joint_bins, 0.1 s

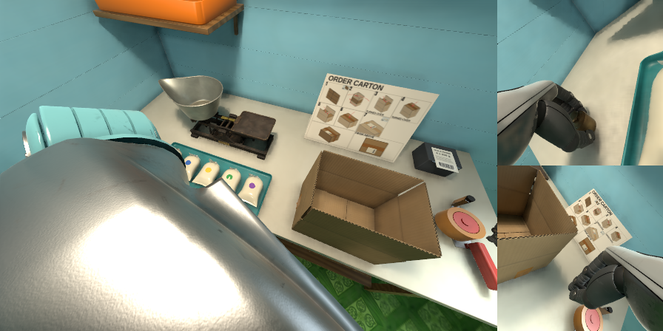R joints 57 45 -42 82 79 -72 -29, 556 -265 239, 0 0 -100, 63 78 0, 0, tips 14 39 124, 22 48 125, 4 49 125. L joints -27 13 70 82 25 -35 10, 30 733 19, 5 20 -98, -23 -95 -21, 28, tips 16 -28 124, 21 -70 125, 4 -70 125. Torso joints 396. Base. Head 49 56. Camera 88 53 640, 37 42 -83, 75 -66 0

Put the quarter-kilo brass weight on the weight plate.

128 128 128 128 128 128 128 0 128 128 128 128 128 128 128 128 128 124 127 131 141 128 117 132 34 128 128 128 128 128 128 128 128 128 128 128 128 128 128 128
